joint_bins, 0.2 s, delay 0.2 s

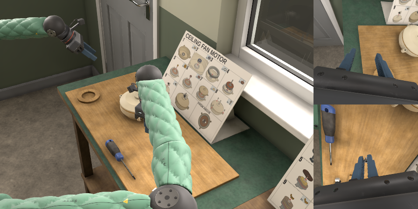R joints 101 37 -91 108 -80 93 -49, 722 -80 106, -1 -1 -100, 87 50 -1, 10. L joints 102 82 -90 122 -101 59 28, 721 436 158, 66 -21 -72, -30 -95 0, 50. Torso joints 456. Base. Camera 259 -941 936, 40 70 -60, 87 -50 0

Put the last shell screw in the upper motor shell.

127 110 130 116 128 128 135 0 128 128 128 128 128 128 128 117 128 128 128 128
